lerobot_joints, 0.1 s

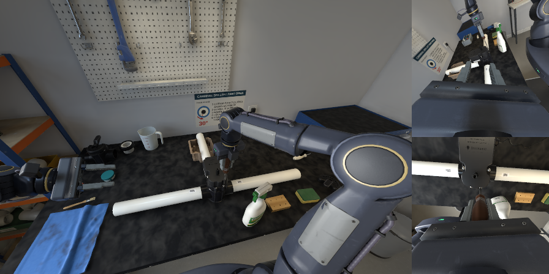R joints 1 15 17 95 -24 77 -165, 433 -195 285, 1 1 -100, 14 -99 -1, 27. L joints 56 10 35 100 46 87 36, 404 209 374, 14 -94 -30, -88 3 -48, 42. Torso joints 576. Base. Camera 57 -19 744, 78 -18 -60, -23 -97 0
{"right_j1.pos": 1.0, "right_j2.pos": 14.8, "right_j3.pos": 17.5, "right_j4.pos": 94.7, "right_j5.pos": -24.1, "right_j6.pos": 77.2, "right_j7.pos": -165.4, "right_grip.pos": 25, "left_j1.pos": 55.9, "left_j2.pos": 9.5, "left_j3.pos": 35.2, "left_j4.pos": 99.9, "left_j5.pos": 46.1, "left_j6.pos": 86.7, "left_j7.pos": 36.3, "left_grip.pos": 38, "t1.pos": 576.1, "forward.pos": 0.0, "left.pos": 0.0, "turn_left.pos": 0.0}

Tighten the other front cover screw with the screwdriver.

{"right_j1.pos": -0.9, "right_j2.pos": 15.5, "right_j3.pos": 15.0, "right_j4.pos": 95.3, "right_j5.pos": -24.1, "right_j6.pos": 76.2, "right_j7.pos": -147.7, "right_grip.pos": 0, "left_j1.pos": 55.8, "left_j2.pos": 9.7, "left_j3.pos": 35.2, "left_j4.pos": 99.8, "left_j5.pos": 46.0, "left_j6.pos": 86.6, "left_j7.pos": 36.5, "left_grip.pos": 38, "t1.pos": 576.0, "forward.pos": 0.0, "left.pos": 0.0, "turn_left.pos": 0.0}
